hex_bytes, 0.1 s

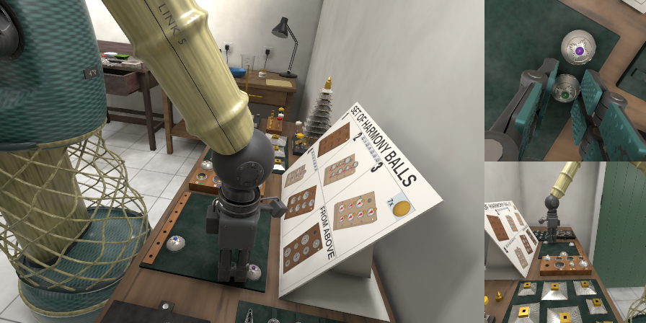R 16 396 284, 0 100 0, 2 0 -100, 26. Camera 429, 4 52 85, 100 -8 0

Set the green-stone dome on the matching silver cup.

7DA78275680280281DD23
